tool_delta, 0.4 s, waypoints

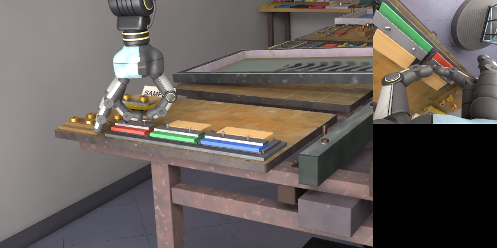R -120 387 1381, 2 100 1, -99 2 -11, 7, tips 0 -17 158, 30 106 171, 0 13 160, -30 105 171. Base. Camera 431, -2 28 96, 100 6 0

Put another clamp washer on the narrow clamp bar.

R500500504500500499493t500503499i500500500m500497499r500500500 B500500500
